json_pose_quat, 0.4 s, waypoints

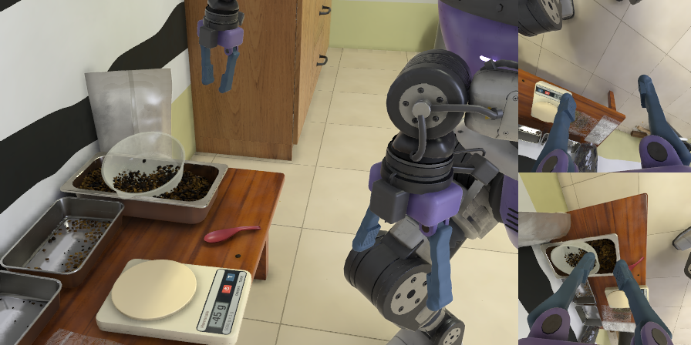R 210 -614 276, 6 -13 -99, -33 93 -14, 32. L 308 -4 258, 0 0 -100, 0 100 0, 100. Camera 674 275 636, -46 -73 -51, -84 54 -1
{"right": {"position": [0.210, -0.614, 0.276], "rotation": [0.017, -0.170, 0.983, -0.069], "gripper": 0.032}, "left": {"position": [0.308, -0.004, 0.258], "rotation": [0.000, 0.000, -1.000, 0.000], "gripper": 0.100}}

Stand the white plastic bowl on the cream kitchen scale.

{"right": {"position": [0.261, -0.600, 0.204], "rotation": [0.041, -0.376, 0.912, -0.158]}}
